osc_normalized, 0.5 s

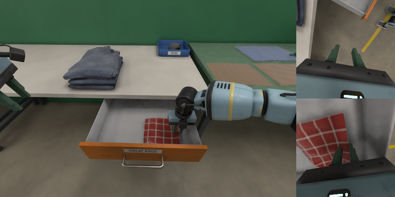R 558 -144 718, -1 0 -100, -3 -100 0, 21. L 491 387 979, 13 1 -99, -98 -17 -13, 40. Base. Head 0 42. Camera 225 0 1228, 74 0 -67, 0 -100 0

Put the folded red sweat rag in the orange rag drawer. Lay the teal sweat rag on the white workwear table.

[-0.001, -0.081, 0.096, 0.000, 0.000, 0.000, 0.62, 0.000, 0.000, 0.000, 0.000, 0.000, 0.000, 0.27, 0.000, 0.000, 0.000, 0.000, 0.000]
